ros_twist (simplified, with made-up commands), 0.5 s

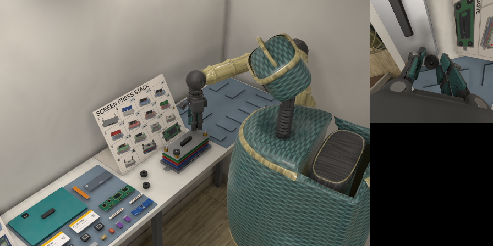R 552 -323 103, -1 0 -100, 76 -65 0, 37. Base. Camera -268 1083 1306, 43 -68 -59, -85 -53 1

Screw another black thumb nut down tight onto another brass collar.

twist: {linear: {x: 0.000, y: -0.001, z: -0.001}, angular: {x: 0.02, y: 0.00, z: 1.91}}
gripper: {position: 0.037}
cmd_vel: {linear: {x: 0.000, y: 0.000}, angular: {z: 0.000}}
